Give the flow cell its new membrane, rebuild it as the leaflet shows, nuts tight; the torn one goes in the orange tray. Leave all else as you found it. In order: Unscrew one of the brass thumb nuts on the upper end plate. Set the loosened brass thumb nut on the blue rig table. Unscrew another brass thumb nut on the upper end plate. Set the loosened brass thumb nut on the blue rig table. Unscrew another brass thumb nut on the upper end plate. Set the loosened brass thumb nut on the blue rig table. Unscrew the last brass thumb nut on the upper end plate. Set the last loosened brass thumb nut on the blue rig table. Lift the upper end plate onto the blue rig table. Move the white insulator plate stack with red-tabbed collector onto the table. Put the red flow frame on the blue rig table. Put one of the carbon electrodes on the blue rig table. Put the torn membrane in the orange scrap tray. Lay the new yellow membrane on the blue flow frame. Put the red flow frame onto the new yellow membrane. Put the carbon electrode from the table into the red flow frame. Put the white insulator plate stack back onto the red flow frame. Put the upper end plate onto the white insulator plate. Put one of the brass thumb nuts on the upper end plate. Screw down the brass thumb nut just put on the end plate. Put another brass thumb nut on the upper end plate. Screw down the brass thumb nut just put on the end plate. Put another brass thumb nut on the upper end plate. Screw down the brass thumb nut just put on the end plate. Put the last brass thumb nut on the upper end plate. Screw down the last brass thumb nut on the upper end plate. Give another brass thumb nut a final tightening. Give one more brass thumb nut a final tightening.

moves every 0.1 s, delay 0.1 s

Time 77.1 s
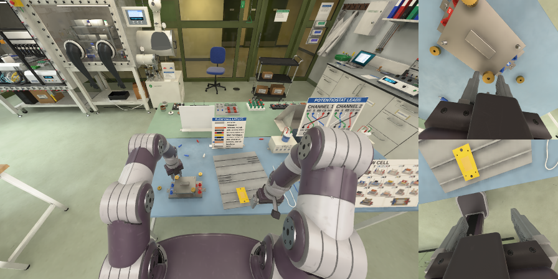C544 R565674313500600500600500502094e558551290 L451696364500600499412499452037e451582322

L499503499501511500500
L500500499
L500499499
hold
L500499499500495500479
L500499499500475499500
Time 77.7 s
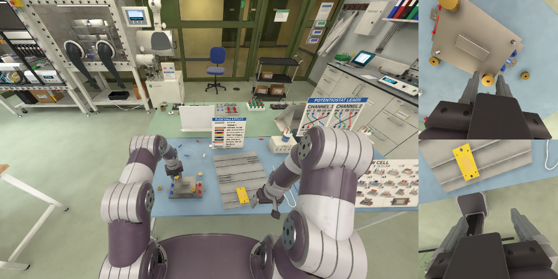C544 R565674313500600500600500502094e558551291 L450697364500600500407500464037e451583323

L500499499500453499500
L500499499500443500500
L500499499501442500500
L500499500501442500500
L500499500500441499500
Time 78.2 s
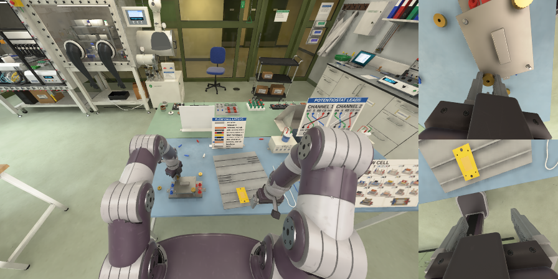C544 R565674313500600500600500502094e559551291 L450697364500600500463500407024e451583323

L500499500500441499500
L500499500500442499500
L500499500500442499500
L500499500500441499500
L500499500501441500500
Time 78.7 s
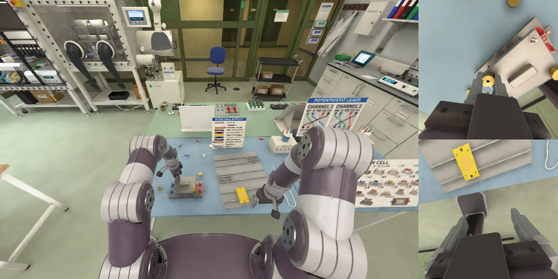C544 R565674313500600500600500502094e558551291 L450697364500600500567500426024e451583323

L500499500501441499500
L500499500501442499500
L500499500500441499500
L500499500500441499500
L500499500501441499500
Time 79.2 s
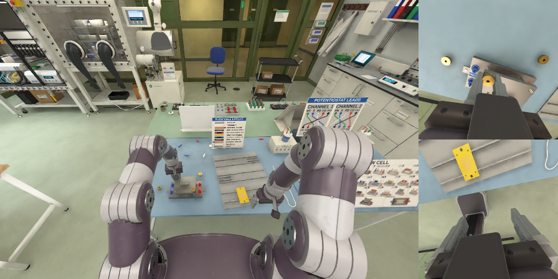C544 R565674313500600500600500502094e558551291 L450697364500600499596500529024e451583323

L500499500501442500500
L499499500501442500500
L499499500501442500500
L499499500501441500500
L499499500501441500500
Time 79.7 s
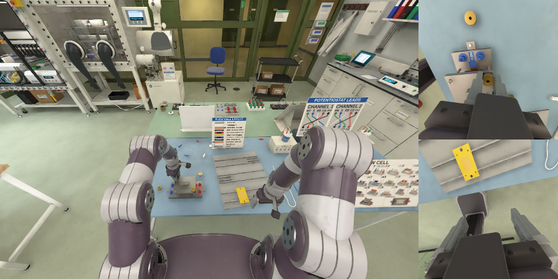C544 R565674313500600500600500502094e558551291 L450697364500600499516501599024e451583323

L499499500501441500500
L499499500501442500500
L499499500501450500510
L499499500501491500508
L500499499501535500500
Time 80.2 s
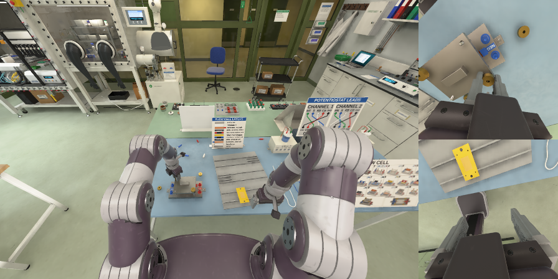C544 R565674313500600500600500502094e558551291 L450697364500600499421501561030e451583323

L500499498500555500500
L500499498500559501500
L500499499500558500500
L500499499500558500500
L500499499500558500500
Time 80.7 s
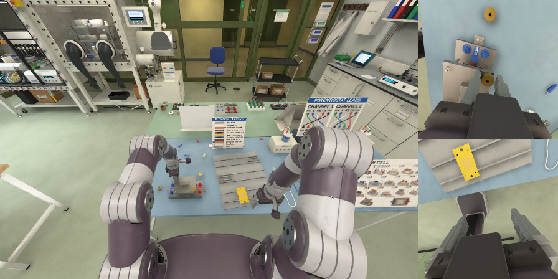C544 R565674313500600500600500502094e558551291 L450697364500600500501500600032e451583323

L500499499500558500500
L500499499500558500500
L499499499500558500500
L499500499500558500500
L500500499500558501500
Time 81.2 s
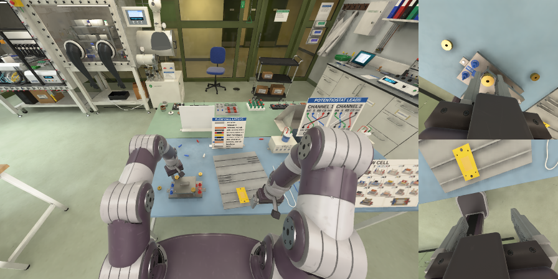C544 R565674313500600500600500502094e559551290 L450697364500600500590500543032e451583322

L500499499500559501500
L500499499500559500500
L500499499500558500500
L500499499500557500500
L500499499500559500500
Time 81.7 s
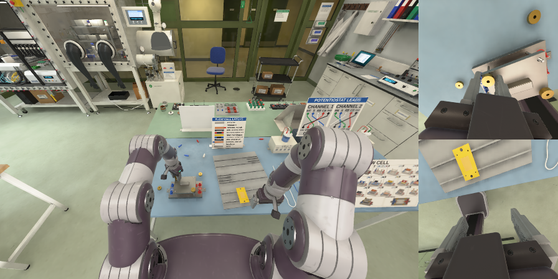C544 R565674313500600500600500502094e558551291 L450697364500600500578500438032e451583323

L499499499501558501500
L500499499501558501500
L500499499500558500500
L500499499500558500500
L500499499500558501500
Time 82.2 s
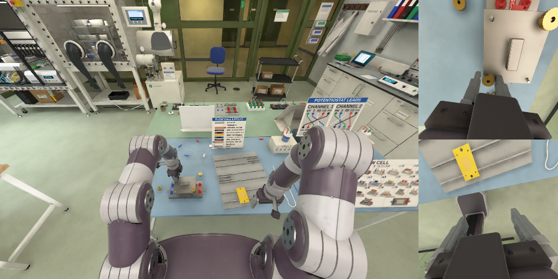C544 R565674313500600500600500502094e558551291 L450697364500600500477500403032e451583323

L500499499500558501500
L500499499500554500500
L499499499500533500500
L499499499500511500500
hold
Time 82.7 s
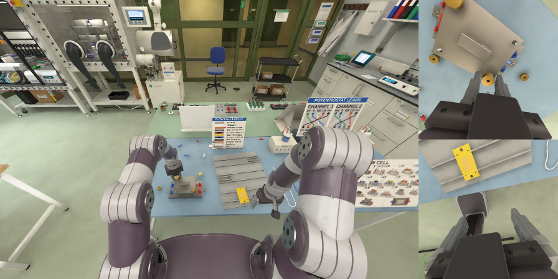C544 R565674313500600500600500502094e558551290 L450697364500600500407500463032e451583322

hold
L500500499501475500486
L500500499501450500500
L500499499500442499500
L500499499500442499500
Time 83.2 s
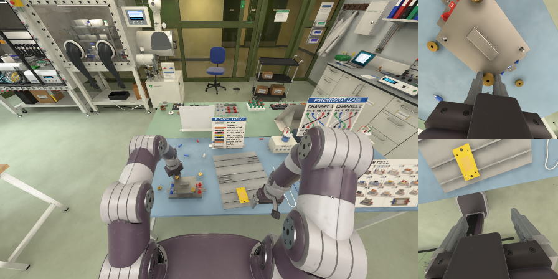C544 R565674313500600500600500502094e559551291 L450697364500600500426500432025e451583322

L500499499500441500500
L500499499500441500493
L501499500500442499500
L501499500501442499500
L500499500501442500500
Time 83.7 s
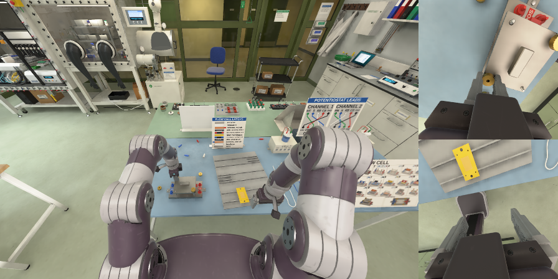C544 R565674313500600500600500502094e559551291 L450697364500600500529500404025e451583323

L500499500500442500500
L500499500500442500500
L500499500501443499500
L500499501501443499500
L500499501501442500500
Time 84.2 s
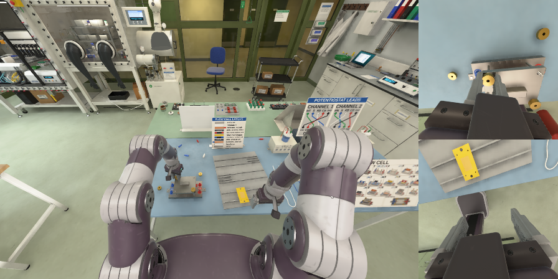C544 R565674313500600500600500502094e558551291 L450697364500600500599500484025e451583323

L500499501501441500500
L499499501501442499500
L499499500501442499504
L499499500501442500500
L499499500500441500500
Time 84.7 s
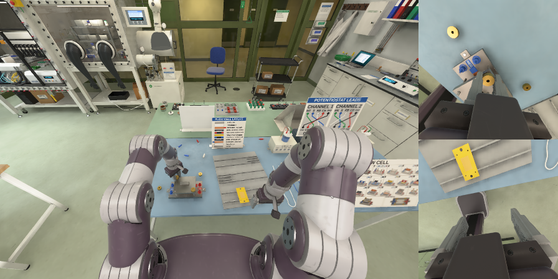C544 R565674313500600500600500502094e558551291 L450697364500600500557500582025e451583323

L499499500501442500500
L499499500501442500500
L499499500501442500500
L499499499501442500500
L499499499501450500510
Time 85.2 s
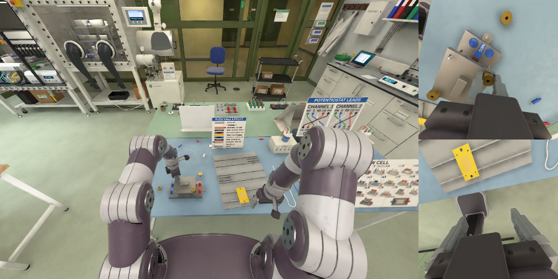C544 R565674313500600500600500502094e558551291 L450697364500600499450500587025e451583323

L499499499500491500508
L499499499500536500500
L500499499501556500500
L500499499500559500500
L500500499500558500500
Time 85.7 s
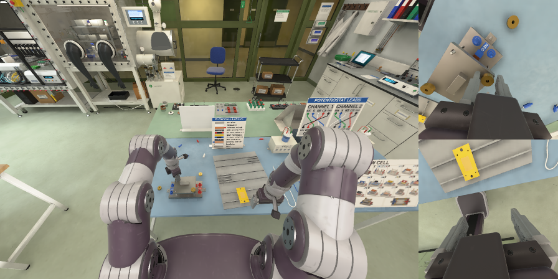C544 R565674313500600500600500502094e559551290 L450697364500600500457500590033e451583322

L500500499500558500500
L500499499500558501500
L500499499500558501500
L500499499500559500500
L500499499500559500500
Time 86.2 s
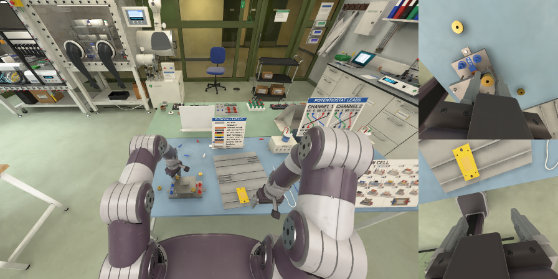C544 R565674313500600500600500502094e559551290 L451697364500600500563500578033e451583322

L499499499500558500500
L500499499500558500500
L500499499500558501500
L500499499500558501500
L500499499500558500500
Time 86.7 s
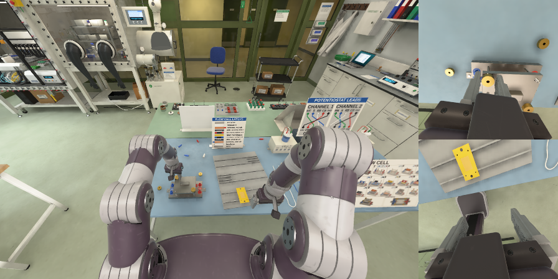C544 R565674313500600500600500502094e559551290 L451697364500600500597500477033e451583322

L500499499500558500500
L499500499500558501500
L499500499500558501500
L500499499500558500500
L500499499500558500500
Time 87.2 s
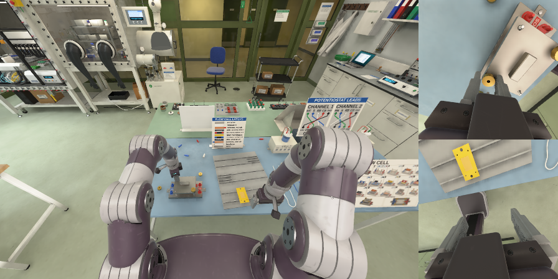C544 R565674313500600500600500502094e559551291 L450697364500600500521500402033e451583322

L500499499501557500500
L500499499501557500500
L500499499500558501500
L500499499500554501500
L500499499500533500500
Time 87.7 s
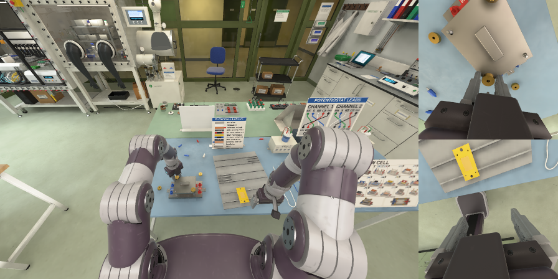C544 R565674313500600500600500502094e559551291 L451697364500600500422500438033e451583322

L499499499500511500500
hold
L500499499
hold
hold
L500499499500475500488
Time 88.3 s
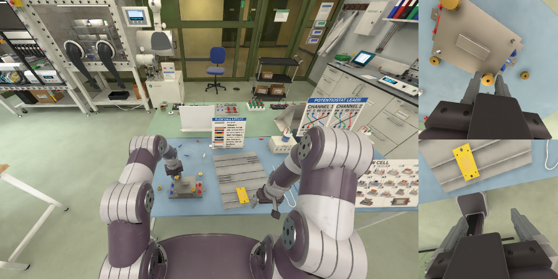C544 R565674313500600500600500502094e559551291 L450697364500600500407500464033e451583322

L500499499501450499500
L500499499501442499500
L500499499500442500500
L500499499500442500496
L500499499500442499500
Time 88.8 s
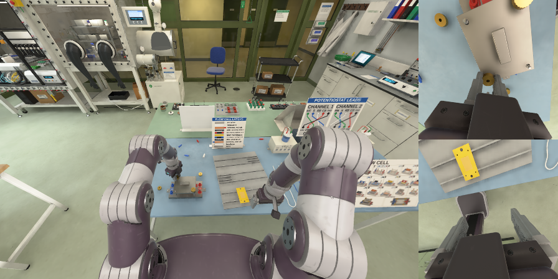C544 R565674313500600500600500502094e559551291 L450697364500600500463500407024e451583322

L500499499500441499500
L500499500500441499500
L500499500500442500500
L500499500500442500500
L500499500501441499500
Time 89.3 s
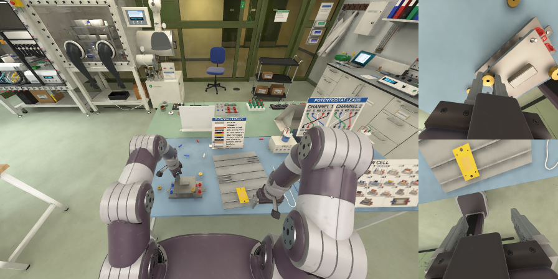C544 R565674313500600500600500502094e559551291 L450697364499600500567500426024e451583323

L500499500501442499500
L500499500500442500500
L500499500500441500500
L500499500501441499500
L499499500501442499500
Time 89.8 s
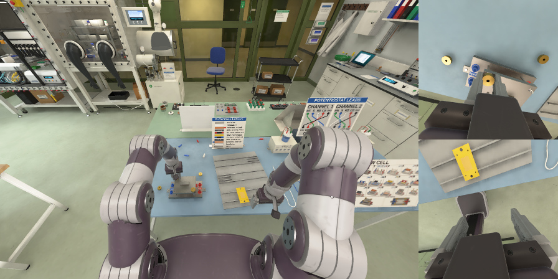C544 R565674313500600500600500502094e558551291 L450697364500600499596501529024e451583322

L499499500501442500500
L499499500501442500500
L499499500501441499500
L499499500501442499500
L499499500501443500500
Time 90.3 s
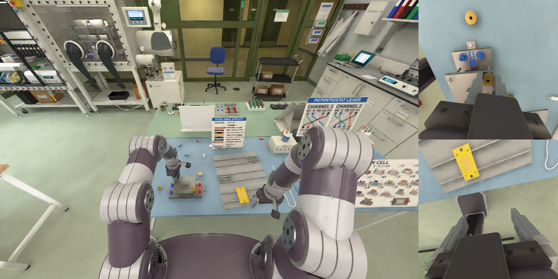C544 R565674313500600500600500502094e558551291 L450697364500600499515501599024e451583322

L499499500500442500500
L499499499500442500500
L499499499500449500510
L499499499500491500508
L499499499500536500500
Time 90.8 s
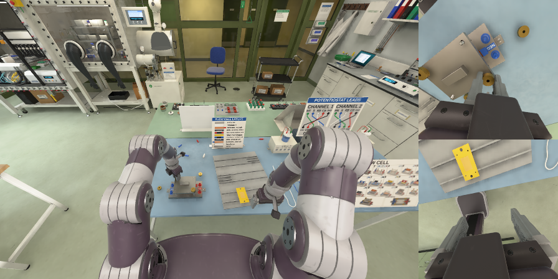C544 R565674313500600500600500502094e558551291 L450697364500600500421500561030e451583322

L500500499500555500500
L500500499500558500500
L500499499500559500500
L500499499500559500500
L500499498500558500500
